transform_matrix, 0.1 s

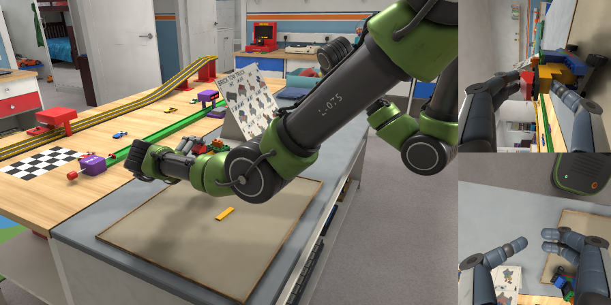R 402 -348 168, 0 0 -100, -34 94 0, 19, tips 0 -19 129, 12 17 130, -12 17 131. L 675 -32 122, 8 -100 -2, 0 2 -100, 46, tips 0 31 145, 12 -32 147, -12 -32 147. Base. Camera 67 653 533, 53 -74 -41, -82 -58 -3
right matrix: -0.942 -0.336 0.001 0.402 -0.336 0.942 0.003 -0.348 -0.002 0.003 -1.000 0.168; gripper: 0.019; thumb: 0.000 -0.019 0.129; index: 0.012 0.017 0.130; middle: -0.012 0.017 0.131
left matrix: -0.997 0.005 0.083 0.675 -0.083 0.019 -0.996 -0.032 -0.006 -1.000 -0.019 0.122; gripper: 0.046; thumb: 0.000 0.031 0.145; index: 0.012 -0.032 0.147; middle: -0.012 -0.032 0.147
base: 0.000 0.000 0.000

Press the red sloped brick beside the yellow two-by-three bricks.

right matrix: -0.942 -0.335 0.001 0.402 -0.335 0.942 0.005 -0.348 -0.002 0.004 -1.000 0.168; thumb: 0.000 -0.018 0.130; index: 0.012 0.018 0.131
left matrix: -0.997 0.005 0.083 0.675 -0.082 0.019 -0.996 -0.033 -0.006 -1.000 -0.018 0.122; gripper: 0.032; thumb: 0.000 0.024 0.144; index: 0.012 -0.026 0.146; middle: -0.012 -0.024 0.146
